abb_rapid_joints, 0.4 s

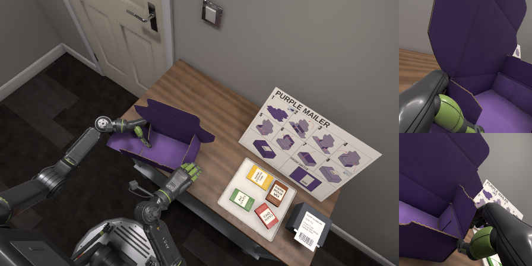R joints 29 23 -47 122 -20 -83 53, 523 -113 932, 54 -9 -84, 83 -6 55, 31, tips 15 34 124, 19 78 127, 4 82 125, -13 92 122, -28 93 108. L joints 27 13 -5 72 85 -55 -12, 593 94 877, 3 -90 -44, -95 11 -29, 93, tips 18 3 124, 21 -106 124, 4 -104 125, -13 -105 121, -28 -103 103. Torso joints 404. Base. Camera 326 -237 1810, 38 19 -91, 57 -82 7
T_ROB_R: MoveAbsJ [28.9,23.5,-46.7,121.6,-20.1,-82.8,52.8], vmax, fine, tool0;
T_ROB_R: g_MoveTo 31.2;
T_ROB_R: Set_thumb [15.3,33.7,123.7];
T_ROB_R: Set_index [19.5,78.0,127.2];
T_ROB_R: Set_middle [4.0,81.7,124.9];
T_ROB_R: Set_ring [-12.7,92.1,121.8];
T_ROB_R: Set_little [-27.9,93.3,107.6];
T_ROB_L: MoveAbsJ [27.1,12.5,-4.9,72.2,84.8,-55.0,-12.4], vmax, fine, tool0;
T_ROB_L: g_MoveTo 92.6;
T_ROB_L: Set_thumb [18.3,2.8,124.4];
T_ROB_L: Set_index [20.7,-105.5,124.2];
T_ROB_L: Set_middle [3.5,-104.0,125.4];
T_ROB_L: Set_ring [-13.0,-104.7,121.1];
T_ROB_L: Set_little [-27.9,-102.9,102.7];
Set_torso [403.9];
Set_base [0.0,0.0,0.0];

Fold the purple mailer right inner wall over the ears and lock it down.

T_ROB_R: MoveAbsJ [29.7,21.2,-48.6,119.4,-25.9,-84.0,54.9], vmax, fine, tool0;
T_ROB_R: g_MoveTo 54.9;
T_ROB_R: Set_thumb [14.9,8.8,124.8];
T_ROB_R: Set_index [20.8,82.8,125.6];
T_ROB_R: Set_middle [4.0,82.1,125.7];
T_ROB_R: Set_ring [-12.7,82.9,121.8];
T_ROB_R: Set_little [-27.9,87.1,108.6];
T_ROB_L: MoveAbsJ [27.0,12.4,-5.0,72.0,84.7,-54.8,-13.3], vmax, fine, tool0;
T_ROB_L: g_MoveTo 94.9;
T_ROB_L: Set_thumb [10.6,5.8,123.4];
T_ROB_L: Set_index [20.7,-104.5,125.2];
T_ROB_L: Set_middle [3.6,-104.2,125.4];
T_ROB_L: Set_ring [-12.9,-104.8,121.1];
T_ROB_L: Set_little [-28.4,-103.6,102.9];
